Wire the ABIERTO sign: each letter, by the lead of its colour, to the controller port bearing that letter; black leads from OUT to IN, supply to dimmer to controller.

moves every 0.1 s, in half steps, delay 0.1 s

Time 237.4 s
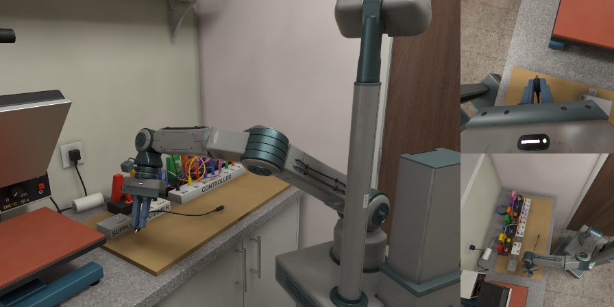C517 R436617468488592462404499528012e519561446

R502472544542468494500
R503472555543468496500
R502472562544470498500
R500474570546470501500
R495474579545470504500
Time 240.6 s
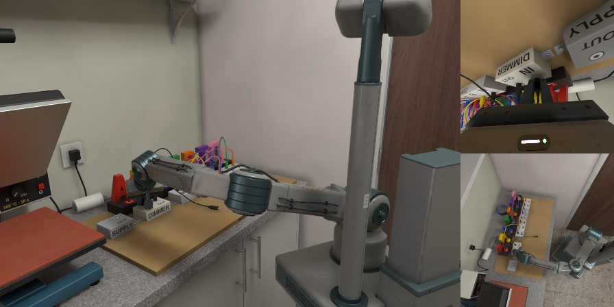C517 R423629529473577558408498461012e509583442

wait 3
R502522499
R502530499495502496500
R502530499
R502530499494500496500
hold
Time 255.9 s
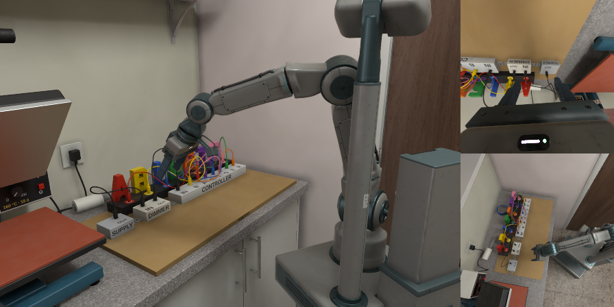C517 R454589496452585523455499411070e565522461

hold
R502500499
hold
hold
hold
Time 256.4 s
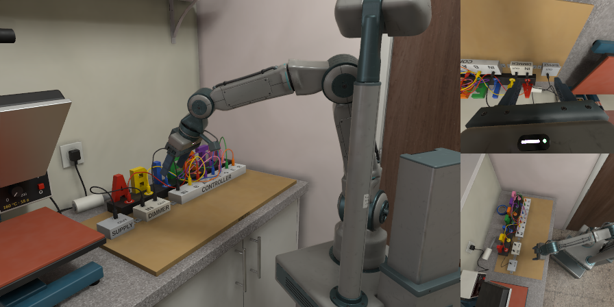C517 R456588496455586522455499411070e567521463

hold
hold
hold
hold
hold
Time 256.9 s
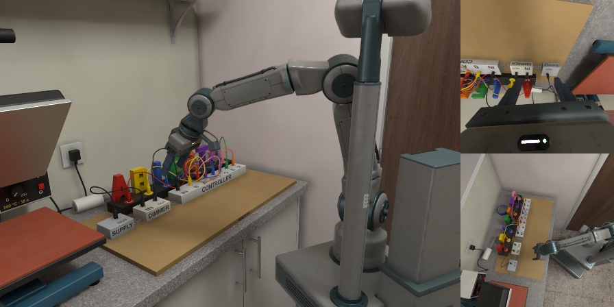C517 R456588496454586522455499411070e567521463

done
